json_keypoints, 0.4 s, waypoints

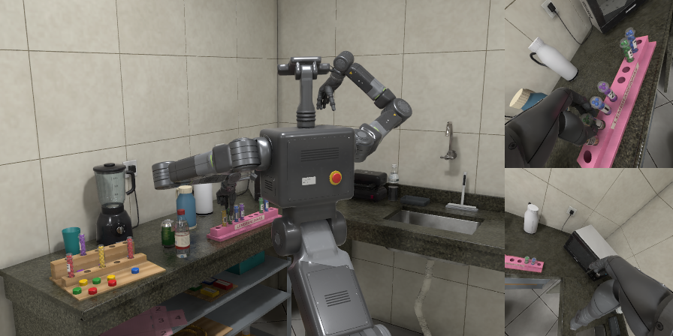R 392 -330 539, 0 0 -100, 100 0 0, 96, tips 15 -12 123, 21 106 124, 4 106 125, -13 107 122, -28 104 102. L 459 107 102, 0 0 -100, -99 17 0, 13, tips 15 -31 124, 24 -58 125, 6 -60 125, -11 -43 56, -22 -42 51. Base. Camera -1372 790 681, 90 -39 -19, -40 -92 -1
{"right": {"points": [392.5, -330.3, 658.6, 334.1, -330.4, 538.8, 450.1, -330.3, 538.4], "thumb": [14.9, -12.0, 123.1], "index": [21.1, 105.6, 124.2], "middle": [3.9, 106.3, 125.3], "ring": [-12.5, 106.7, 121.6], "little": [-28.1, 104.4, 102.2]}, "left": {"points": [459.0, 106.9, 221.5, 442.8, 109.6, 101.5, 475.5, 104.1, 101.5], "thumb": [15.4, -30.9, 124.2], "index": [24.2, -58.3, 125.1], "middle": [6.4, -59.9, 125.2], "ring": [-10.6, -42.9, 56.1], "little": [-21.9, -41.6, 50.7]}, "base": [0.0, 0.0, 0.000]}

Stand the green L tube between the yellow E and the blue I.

{"right": {"points": [392.5, -330.7, 658.5, 334.3, -330.6, 538.6, 450.3, -330.7, 538.4]}, "left": {"points": [459.0, 106.8, 219.5, 440.6, 110.0, 99.5, 477.7, 103.7, 99.6], "thumb": [15.4, -28.4, 124.3], "index": [24.5, -60.9, 125.0], "middle": [6.5, -62.9, 125.3], "ring": [-10.8, -43.2, 56.0], "little": [-21.1, -40.7, 51.2]}, "base": [0.1, -0.1, 0.000]}
